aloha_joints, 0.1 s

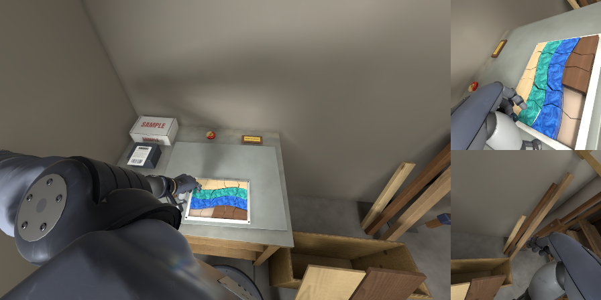R joints 52 73 -25 118 -109 90 -146, 488 -362 438, 0 0 -100, 100 0 0, 96, tips 15 -12 123, 21 106 124, 4 106 125, -13 107 122, -28 104 102. L joints -64 65 7 128 -3 -30 64, 260 357 70, 0 0 -100, -100 8 0, 35, tips 15 -12 124, 15 -81 125, 6 -44 74, -10 -40 66, -21 -39 60. Torso joints 830. Head 40 50. Camera 110 50 737, 49 41 -77, 64 -77 0
[-1.117, 1.126, 0.119, 2.226, -0.057, -0.530, 1.114, 0.36, 0.015, -0.012, 0.124, 0.015, -0.081, 0.125, 0.006, -0.044, 0.074, -0.010, -0.040, 0.066, -0.021, -0.039, 0.060, 0.910, 1.266, -0.441, 2.063, -1.905, 1.569, -2.543, 1.00, 0.015, -0.012, 0.123, 0.021, 0.106, 0.124, 0.004, 0.106, 0.125, -0.013, 0.107, 0.122, -0.028, 0.104, 0.102, 0.830, 0.699, 0.873]

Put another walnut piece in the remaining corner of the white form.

[-1.100, 0.854, 0.135, 2.289, -0.127, -0.747, 1.188, 0.36, 0.015, -0.013, 0.124, 0.015, -0.080, 0.125, 0.006, -0.044, 0.074, -0.010, -0.040, 0.066, -0.021, -0.039, 0.059, 0.910, 1.262, -0.444, 2.058, -1.910, 1.569, -2.545, 1.00, 0.015, -0.012, 0.123, 0.021, 0.106, 0.124, 0.004, 0.106, 0.125, -0.013, 0.107, 0.122, -0.028, 0.104, 0.102, 0.830, 0.698, 0.873]
